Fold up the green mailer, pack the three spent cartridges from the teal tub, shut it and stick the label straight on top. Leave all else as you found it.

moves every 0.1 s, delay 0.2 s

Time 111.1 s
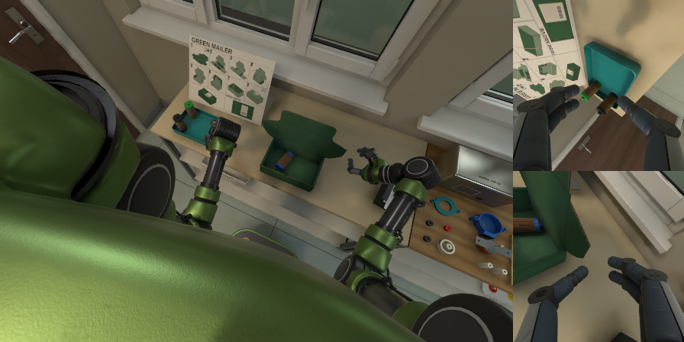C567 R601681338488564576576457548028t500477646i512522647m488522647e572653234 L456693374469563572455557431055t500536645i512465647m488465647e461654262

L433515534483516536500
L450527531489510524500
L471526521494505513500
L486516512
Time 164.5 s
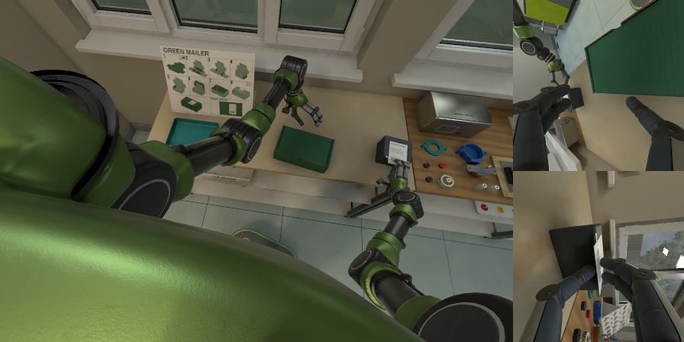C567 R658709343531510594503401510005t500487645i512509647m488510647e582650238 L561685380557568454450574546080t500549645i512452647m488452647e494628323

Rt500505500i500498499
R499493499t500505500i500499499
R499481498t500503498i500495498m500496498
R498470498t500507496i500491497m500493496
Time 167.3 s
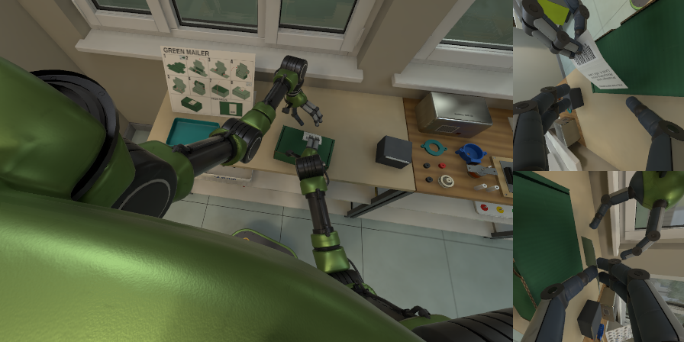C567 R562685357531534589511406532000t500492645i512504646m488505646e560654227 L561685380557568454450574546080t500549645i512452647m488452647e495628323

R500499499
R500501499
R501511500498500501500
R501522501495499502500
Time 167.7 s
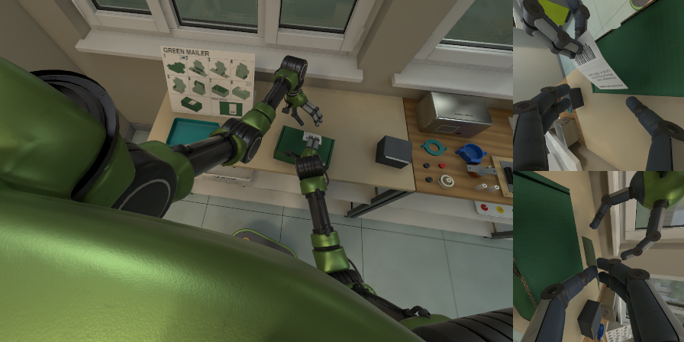C567 R562685357531534589511406532000t500492645i512504646m488505646e560654227 L561685380557568454450574546080t500549645i512452647m488452647e495628323

R499529497490499504500
R497531492486499505500 L501500496
R496530488483500506500 L510504484
R497527489483500506500 L521508468
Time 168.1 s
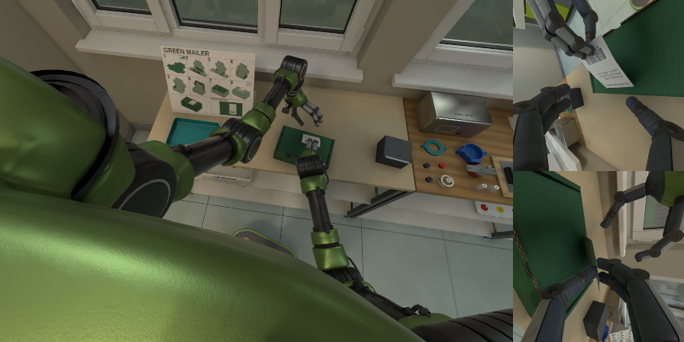C567 R562692357529540587513408538000t500492645i512504646m488505646e560654229 L561685381557568454450574546080t500549645i512452647m488452647e495628323

R498518493487500504500 L528512456500499500500
L528515454
L518521461
L508526470
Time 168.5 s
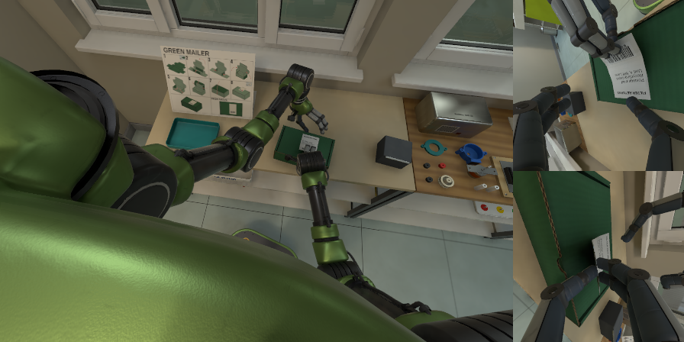C567 R561700354527556578518417553000t500492645i512504646m488505646e560653233 L568688371557568454450574545080t500549645i512452647m488452647e496632318

L501525482
L499520490
L499512496
Lt500503500
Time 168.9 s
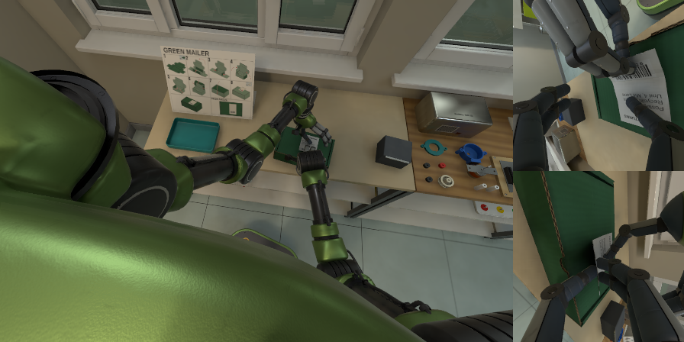C567 R561701354527557577518418554000t500491645i512504646m488505646e560653234 L571696362558568454450574545077t500546645i512452647m488452647e495636311

Lt500506501
Lt500508501
Lt500510501
Lt500511500
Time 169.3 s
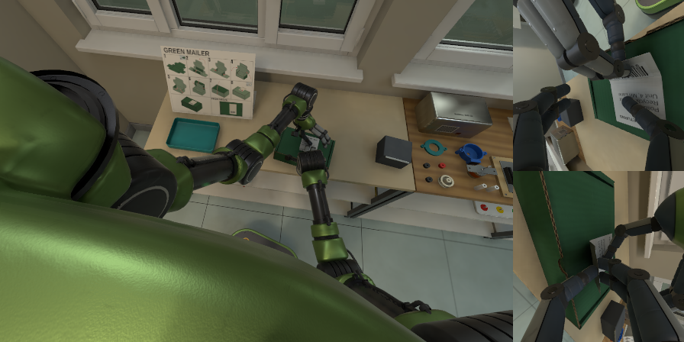C567 R561701354527557577518418554000t500491645i512504646m488505647e560653234 L571697363557568455449573546074t500543645i512452647m488452647e495636311

Lt500512500
Rt500505498i500496499m500496498 Lt500513500
R500498501499500501500t500501500i500499500m500499500 Lt500514500
R500497502497500501500t500498500i500501500m500502500 Lt500515499
R501497503495500502500t500497500i500503500m500503500 Lt500516499
R501497503492500503500t500496500i500504500m500504500 Lt500517499
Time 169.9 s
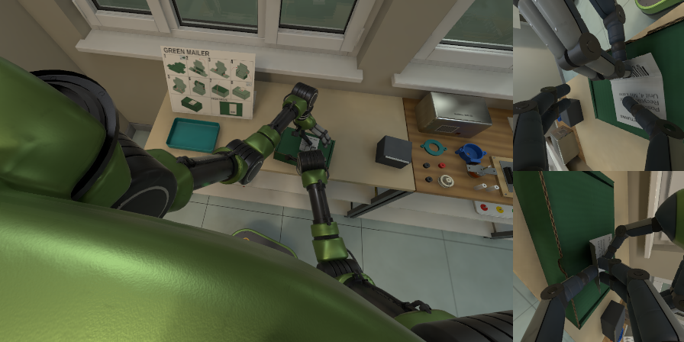C567 R561701354526558577519418555000t500491645i512505647m488505647e560653235 L571697363557568455449573546075t500544646i512452647m488452647e496636312

R501498503490500503500t500493500i500509500m500509500
R501499503490500504500t500492500 Lt500518498
R501501502490500503500t500492500 Lt500518498
R500501499491500503500t500493501i500503500 Lt500519498
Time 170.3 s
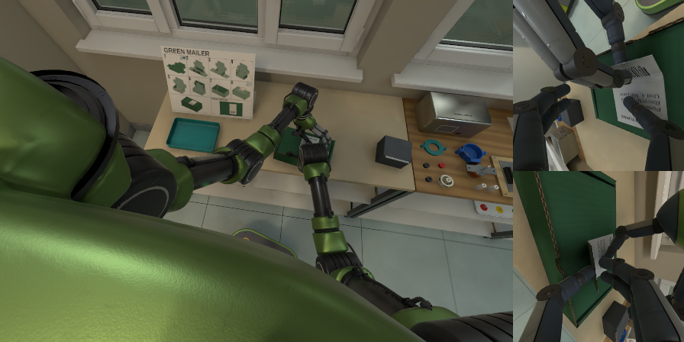C567 R562700355525565572521424561008t500486645i512511647m488511647e560652239 L571696363557568455449573546076t500545646i512452647m488452647e496636312

R498501494 Lt500519498
R496499489 Lt500520498
R495498484
R493491480502500500500t500501500 Lt500521497
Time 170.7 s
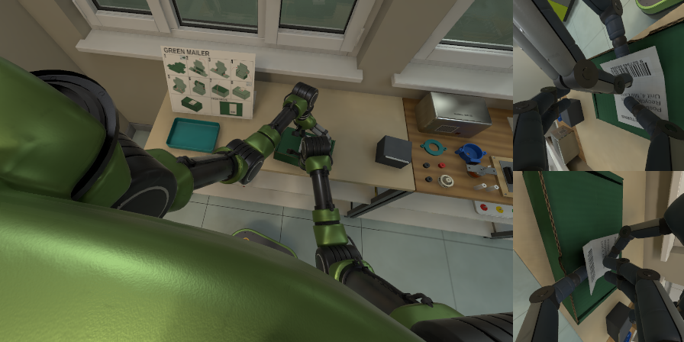C567 R562701354523572566523430568020t500478646i512515647m488515647e560651243 L571696363557568455449573545077t500546646i512452647m488452647e496636312

R491481476505500499500t500502499 Lt500522497
R492479478506500498500t500503499 Lt500523497
R494482484505500498500t500504498 Lt500524497
Rt500507497
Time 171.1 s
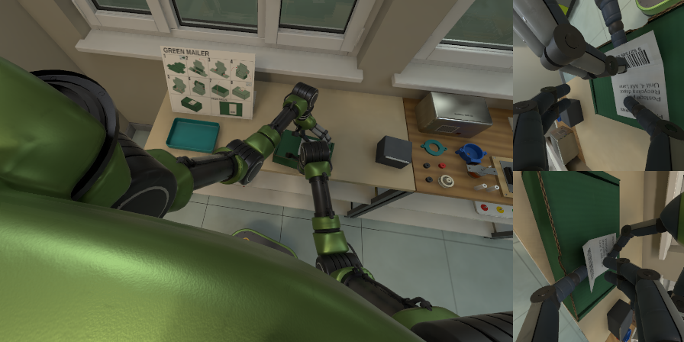C567 R560698350523569568523428566021t500476647i512515647m488515647e560652238 L571696362557568454449573545076t500545645i512452647m488452647e496636311

Rt500509497 Lt500525496
Rt500511496 Lt500526496
Rt500511496 Lt500527496
Rt500511495 Lt500528496
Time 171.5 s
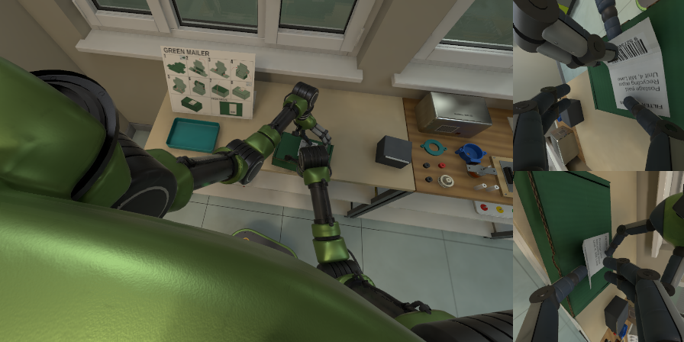C567 R559695348524566571521425563022t500476647i512515647m488515647e560653234 L571696362557568454449573545076t500545645i512452647m488452647e496636312

R499501497496500502500t500511495 L499508499
R500508498490500504500t500511495 L499509499t500529495
R500513499481500507500t500510496 Lt500530495
R501517500472499509500t500500501
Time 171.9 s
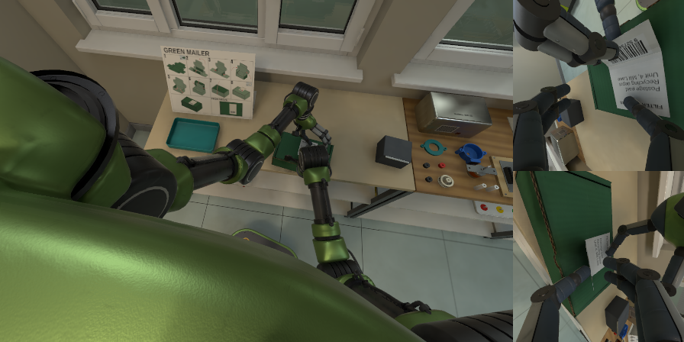C567 R559696348524568570522426564016t500482645i512515647m488515647e560653234 L571696362557568455449573545077t500546646i512452647m488452647e496636312

R501514499473499509500t500496503 L498510500
R500510496481500506500t500494505
R498506492490500503500t500496503
R496502487t500499501
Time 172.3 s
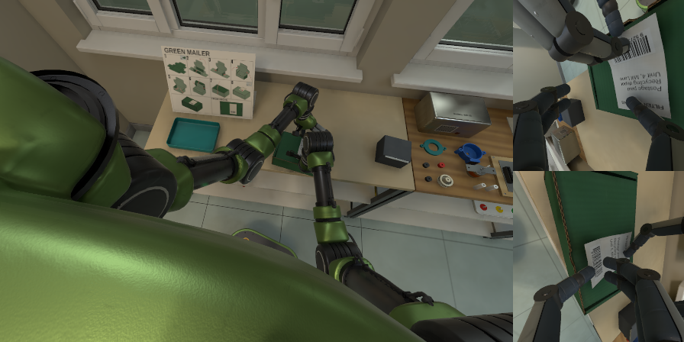C567 R559701347516586548527450582013t500485645i512515647m488515647e560650249 L571696363557568455449573546079t500548645i512452647m488452647e496636313

R496500489 Lt500529495
Lt500529494
R499500497 Lt500529494
Lt500530494
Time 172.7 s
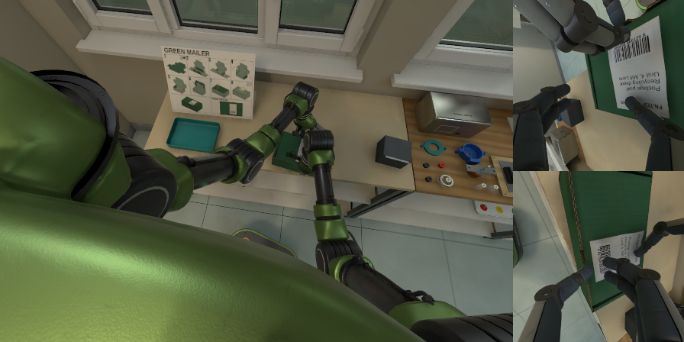C567 R558701343515588545528453584014t500483646i512515647m488515647e560650248 L571696363557568455449573545079t500548646i512452647m488452647e496636313

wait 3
Lt500531494
R501501502
R501501503
hold
Lt500531493
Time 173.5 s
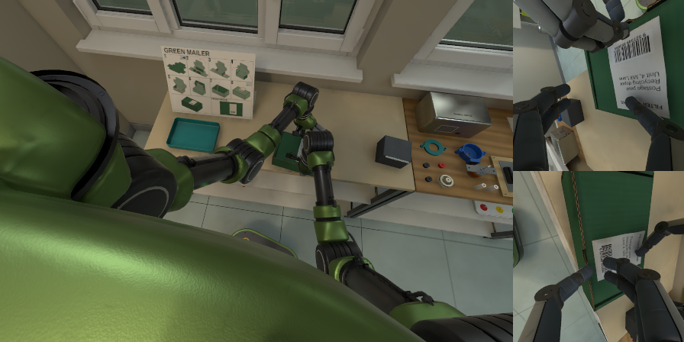C567 R558701343515588545528453584014t500484646i512515647m488515647e560651247 L571696363557568455449573545079t500548646i512452647m488452647e496636313

hold
hold
R502495507513493497500 L499508499
R505490515526487495500 L499507499499500499500t500531493
R509489523534483493500 L499506499
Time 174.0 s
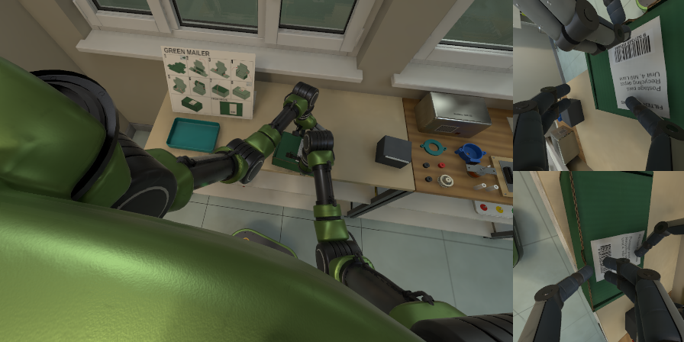C567 R558701343515588545528452584014t500484646i512515647m488515647e560651247 L571696363557568455449573545079t500548645i512452647m488452647e496636313

R511493529533484493500 L498506499
R511502530523488494500 L498506499500500499500
R509511528
R506516520 Lt500527494
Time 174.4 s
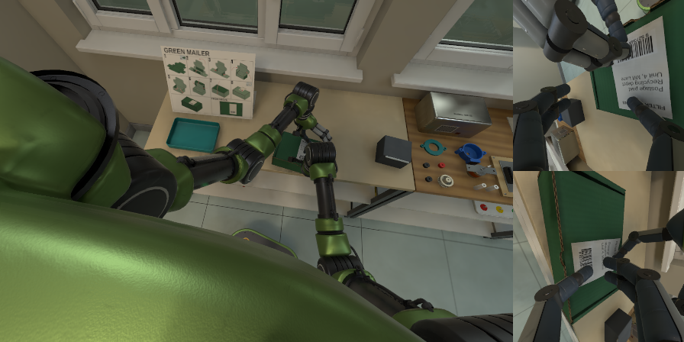C567 R560698350511570571513429569014t500484646i512515647m488515647e561653237 L572695363558568455449573545082t500551645i512452647m488452647e496636313

R503516511
R499512501 Lt500526495
R497507493t500499500 Lt500525495
R496505489 L497508502
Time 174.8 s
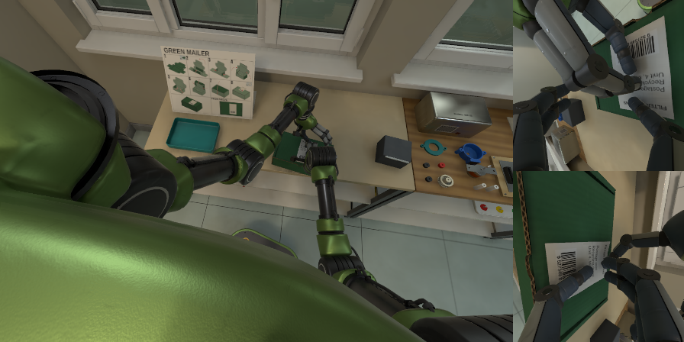C567 R562702357509561578506421561013t500485646i512515647m488515647e561653238 L572695362558568455449573545083t500552645i512452647m488452647e496636312

R495504487t500494502 L497508504t500524495
R495503486t500493502 L498508505t500523496
R495503486t500491503 L499508506
R495503486t500490503 L500508506t500523496
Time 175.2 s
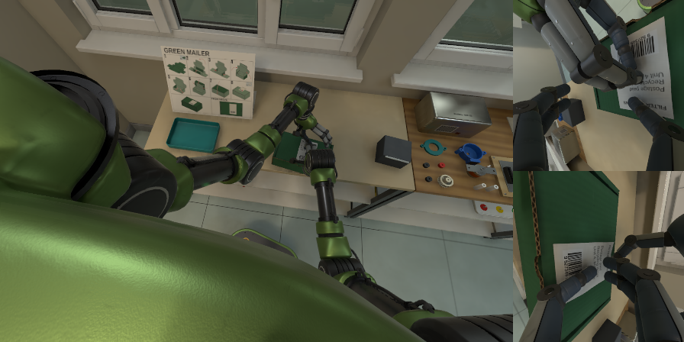C567 R562703355509561579506421561009t500489644i512515647m488515647e561653236 L572695363558568455449573545082t500552645i512452647m488452647e496636313

R495503486t500490503 L500508506
R495504486t500490503 L500508506
R495504487t500490503 L501507506t500523496
R497504490t500490503
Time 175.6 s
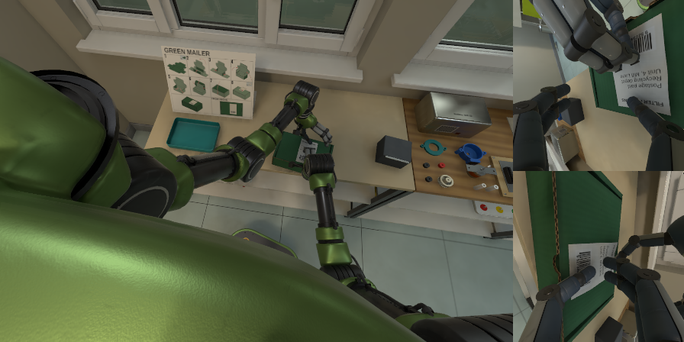C567 R560703351509561579506421561011t500487644i512515647m488515647e561654232 L572695364557568455448573544081t500550646i512452647m488452647e497635314

R498503491499501501500t500490502 L499504504
R496496481499506501500t500490502 L492489504t500522496
R494491468499511500500t500490502 L482472506t500521496
R492498456500510500500 L460463510t500517496
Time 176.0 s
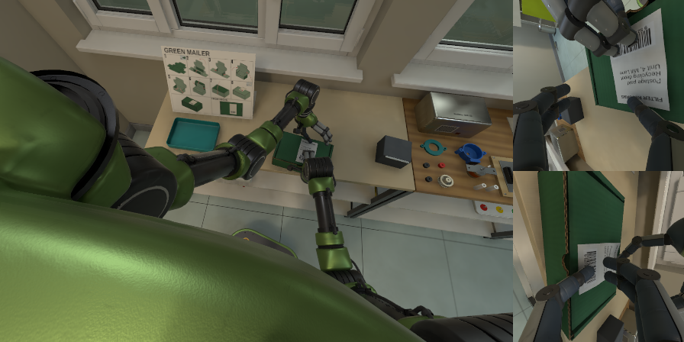C567 R559703348509561579507421561013t500485645i512515647m488515647e561654228 L572695365557568455448573545083t500552646i512452647m488452647e497634315

R492510452 L441459513t500503498
R496529461500503500500 L427462514t500485502
R500540475t500503499 L425466515t500481503
R502535488t500507499 L445477512t500484503
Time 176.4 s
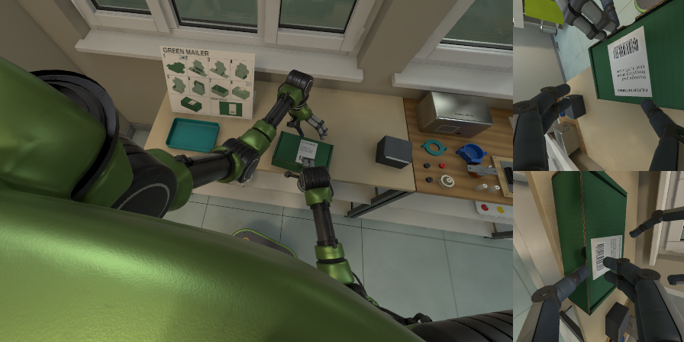C567 R557702336516562577512421560020t500477647i512515647m488515647e561654217 L562686367558568455449573545101t500570642i512452647m488452647e491637312

Rt500507499 L469488507t500491501
hold
Rt500502499
hold
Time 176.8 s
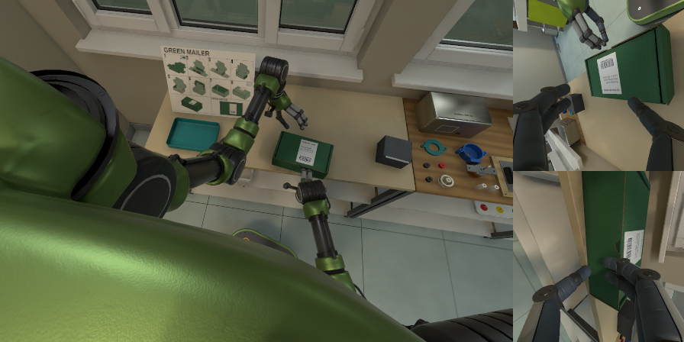C567 R558713330517562577513421560016t500482646i512515647m488515647e563654213 L544677372558568455449574545082t500551646i512452647m488452647e483640312

hold
hold
hold
L500500500
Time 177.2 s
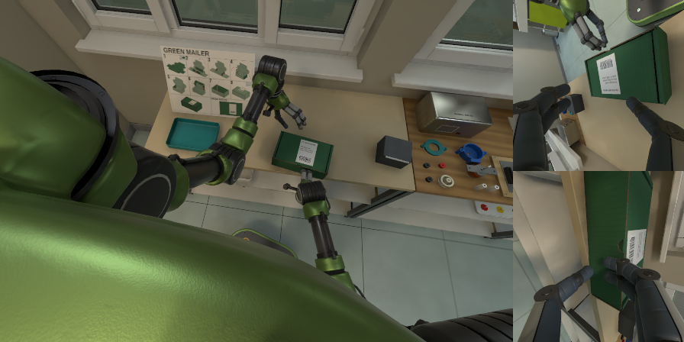C567 R557713330517562577513421560014t500484645i512515647m488515647e563654213 L543677372558568455449574545080t500549645i512452647m488452647e483640312

R500499499
hold
hold
hold
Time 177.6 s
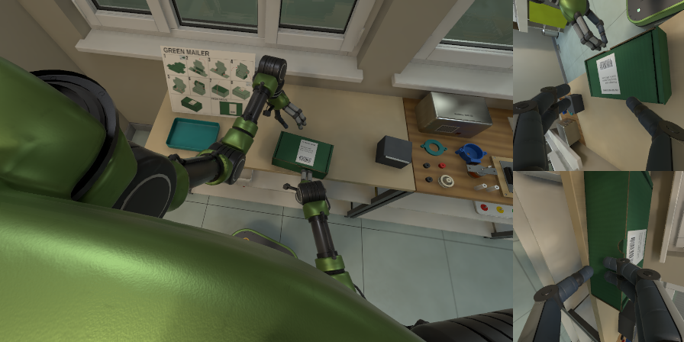C567 R557713330517562577513421560014t500484645i512515647m488515647e563654213 L543677372558568454449574545080t500549645i512452647m488452647e483640312

R501505505
R503508511
R505508517
R506505518
R506502517
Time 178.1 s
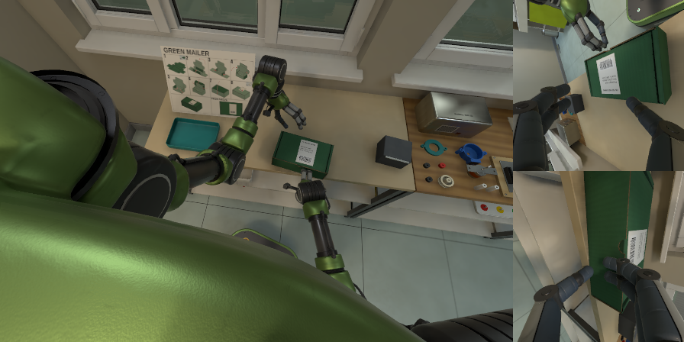C567 R558714331517562577513421560014t500484645i512515647m488515647e562654214 L543677372558568455449574545080t500549645i512452647m488452647e483640312

R505500516
R504500511
hold
R501500502m500502501
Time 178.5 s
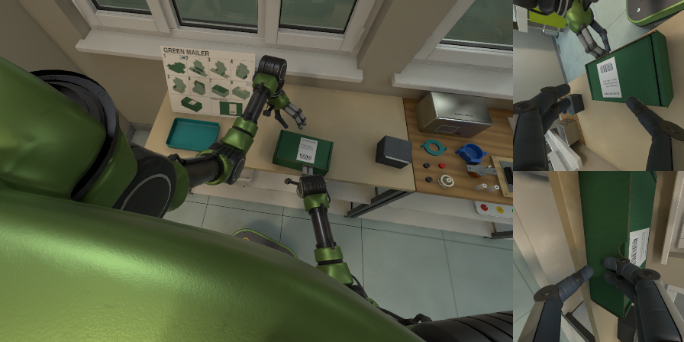C567 R560716337517562577513421560013t500484645i512515647m488514646e562654221 L543677372558568455449574545080t500549645i512452647m488452647e483640312

hold
hold
R498491486t500496500i500504500m500507501
R497482472t500487500i500513500m500517500
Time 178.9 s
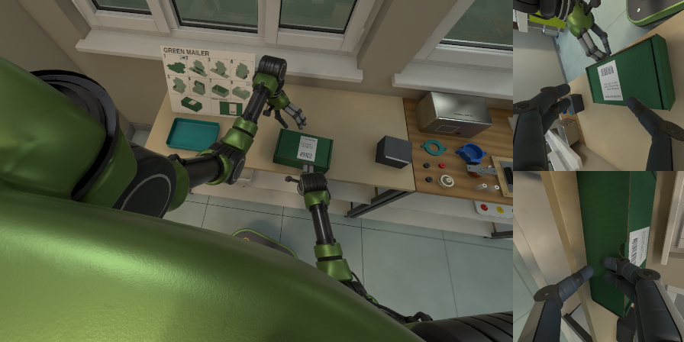C567 R560716339517562577513421560013t500484645i512515647m488514646e561654221 L543677372558568455449574545080t500549645i512452647m488452647e483640312

R498473459t500483500i500518500m500521500
R502467455i500514500m500513499
R510462455
R517458457
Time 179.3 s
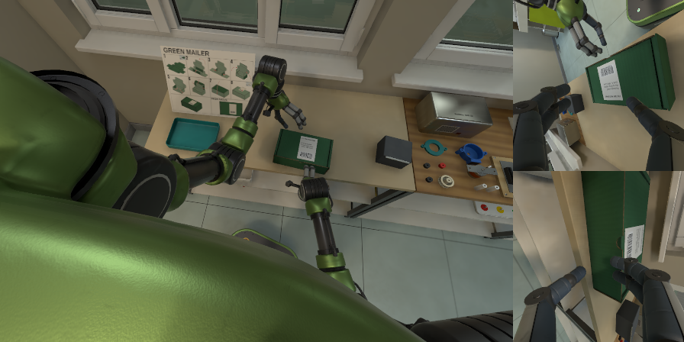C567 R560710330517562577513422561042t500470646i512528647m488531647e562654214 L543677372558568454449574545080t500549645i512452647m488452647e483640312

R522455459
R523456462
R517468473
hold
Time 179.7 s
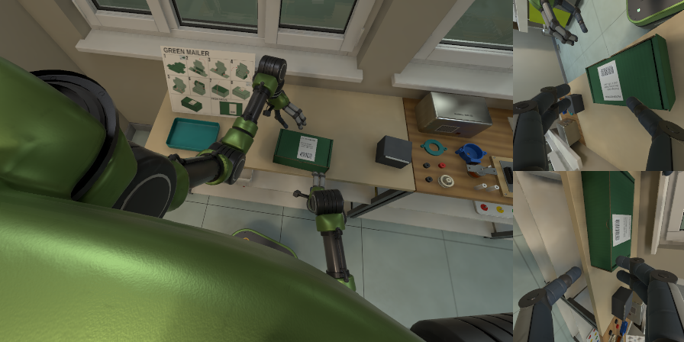C567 R565697317516562577513422561050t500466645i512533647m488533646e563652200 L543677372558568454449574545080t500549645i512452647m488452647e483640312

R503494494
hold
hold
hold
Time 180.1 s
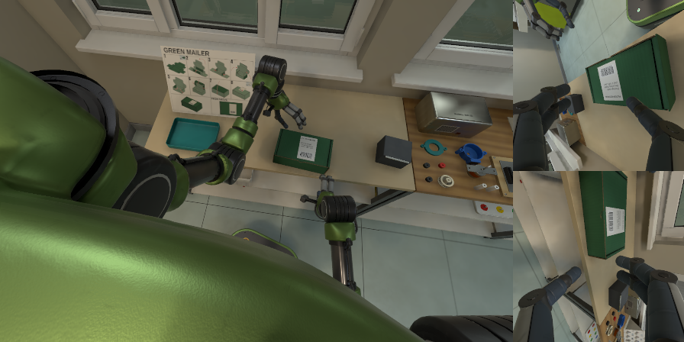C567 R568691312517562577513421561050t500466645i512533647m488533646e562650194 L543677372558568455449574545080t500549645i512452647m488452647e483640312

hold
hold
hold
hold
